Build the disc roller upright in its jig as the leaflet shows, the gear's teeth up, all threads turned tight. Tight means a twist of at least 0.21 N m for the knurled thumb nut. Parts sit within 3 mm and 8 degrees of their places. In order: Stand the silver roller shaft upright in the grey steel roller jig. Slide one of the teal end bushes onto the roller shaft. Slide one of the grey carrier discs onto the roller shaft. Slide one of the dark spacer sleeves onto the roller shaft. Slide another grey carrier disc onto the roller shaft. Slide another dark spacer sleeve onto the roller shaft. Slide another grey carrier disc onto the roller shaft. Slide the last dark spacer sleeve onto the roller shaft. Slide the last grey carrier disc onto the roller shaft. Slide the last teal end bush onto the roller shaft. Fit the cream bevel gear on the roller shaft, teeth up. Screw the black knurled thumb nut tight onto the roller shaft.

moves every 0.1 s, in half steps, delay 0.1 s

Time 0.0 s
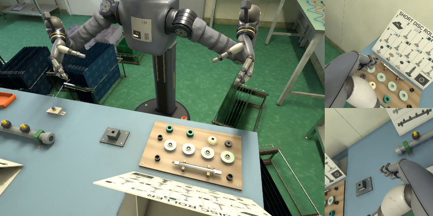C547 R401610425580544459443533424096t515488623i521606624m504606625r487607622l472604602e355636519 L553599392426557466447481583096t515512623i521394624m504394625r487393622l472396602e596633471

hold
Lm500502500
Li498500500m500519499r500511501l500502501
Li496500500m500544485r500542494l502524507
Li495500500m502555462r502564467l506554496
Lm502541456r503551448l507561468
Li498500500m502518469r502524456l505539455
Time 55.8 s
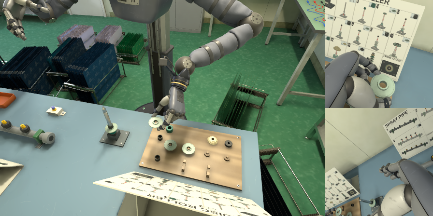C547 R389559416578544455439533428096t515488623i521606624m504606625r487607622l472604602e347586512 L485626362433570477468500595030t515484624i515423625m506455563r490457556l478458551e580582435

L405454523500506500500e445554468
L407458523500506502500e437556470
L411464523e431556472
L419476519502504500500
L425486520500504500500
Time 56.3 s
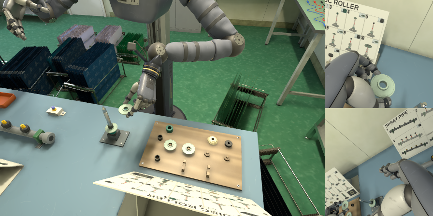C547 R389559416578544455439533428096t515488623i521606624m504606625r487607622l472604602e348586513 L461616368432570480472500596030t515484624i515423625m506455563r490457556l478458551e562597427

L427496518500504500500
L429502518500504500500
L437508516500504500500
L450510514e452520494
L472506507
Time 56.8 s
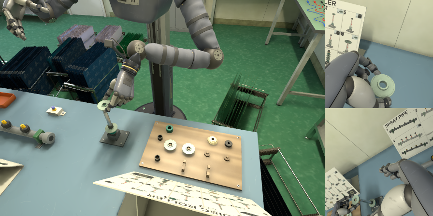C547 R389559416578544455439533428096t515488623i521606624m504606625r487607622l472604602e348585513 L443617373431571482475500597030t515484624i515423625m506455563r490457556l478458551e545607424

hold
L500500500
hold
hold
L502510502
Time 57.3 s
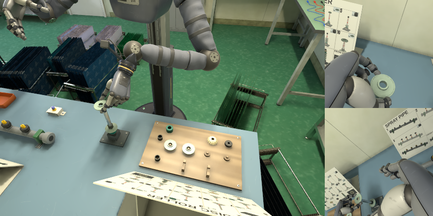C547 R389559416578544455439533428096t515488623i521606624m504606625r487607622l472604602e348586513 L442618373431570482475500597030t515484624i515423625m506455563r490457556l478458551e544608424

L504522506
L504530504
L502532502
L500532500
L500536500
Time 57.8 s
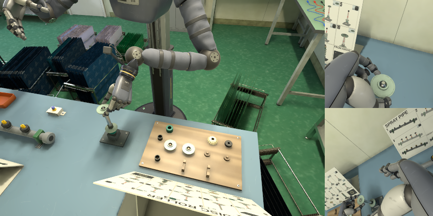C547 R389559416578544455439533428096t515488623i521606624m504606625r487607622l472604602e348586513 L442625374431570482475500597030t515484624i515423625m506455563r490457556l478458551e545609428

L500550500e506508514
L500564502e503510518
L500568502e501512522
L500562500
L500550500
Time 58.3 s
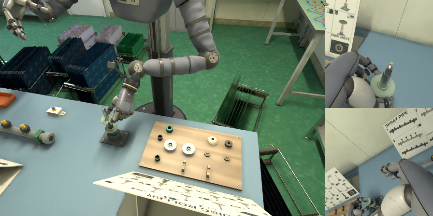C547 R389559416578544455439533428096t515488623i521606624m504606625r487607622l472604602e348585513 L442641374431570482475500597030t515484624i515423625m506455563r490457556l478458551e545612433

L500534500
L500516502
L500504500
hold
L500500500
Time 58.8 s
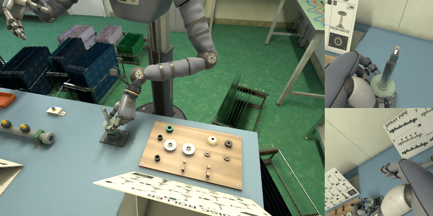C547 R389559416578544455439533427096t515488623i521606624m504606625r487607622l472604602e348585513 L442646374431570482475500597030t515484624i515423625m506455563r490457556l478458551e545613434

Lt501486498i501513498
Lt500495500i500505500
Lt500501500i500499500
L500500500500498500500t500502500i500498500
L504498502t500503500i500497500
L526490507t500504500i500496500
L552480510500500502500t500507500i500493500m500501505r500502504l500501504
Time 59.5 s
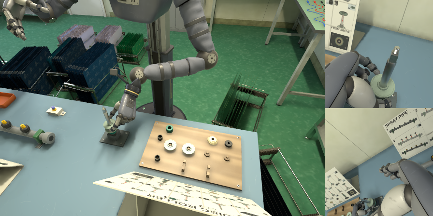C547 R388559416578544455439533428096t515488623i521606624m504606625r487607622l472604602e348586513 L446644375431570482474500597037t515489625i515418625m506455563r490457556l478458551e547613435

L572480504m500501506l500501503e572462504
L580488491498500502500t500503500i500497500m500500506r500502507l501502506e576452498
L581502467498500504500m500500506r500500504l500501503
L578516444m500500506r500500504l500500503
L578522435500502502500r500500502l500500502
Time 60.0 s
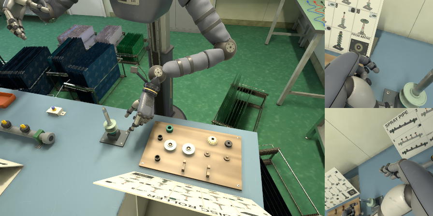C547 R389559416578544455439533427096t515488623i521606624m504606625r487607622l472604602e348586513 L465644369430569481474500597043t515493625i515414625m506456572r490459563l478460557e565601435

L576524432r500500502e536456487
L576526434500500502500r500500502e526462487
L576526438500500504500l501500501e520472491
L572530446r500501501e514480496
L566532454498500502500e508488498
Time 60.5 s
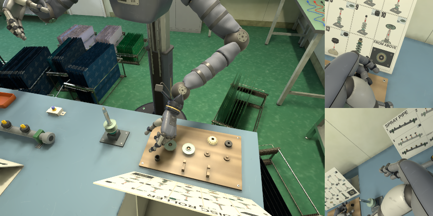C547 R389559416578544455439533428096t515488623i521606624m504606625r487607622l472604602e348586513 L486651351428567482475499597043t515493625i515414625m506456574r490459566l479461559e572592433

L557528466e504496500
L545524475
L524514487
hold
hold
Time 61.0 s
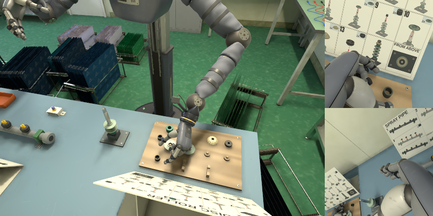C547 R389559416578544455439533428096t515488623i521606624m504606625r487607622l472604602e347586512 L495656345427566481475500597043t515493625i515414625m506456574r490460566l479460559e572591432

hold
hold
hold
L498500500
hold
hold
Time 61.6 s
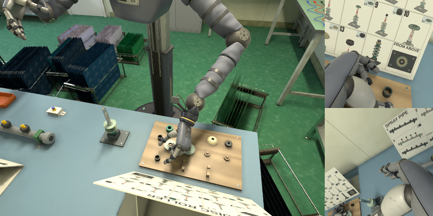C547 R389559416578544455439533428096t515488623i521606624m504606625r487607622l472604602e347586512 L495656346427566481475500597043t515493625i515414625m506456574r490460566l479460559e572592432

hold
L494504500t500496500i500505500
L490510498
L488512498i500505500
L488512498t500497500i500505500
L488512498t500497500i500505500
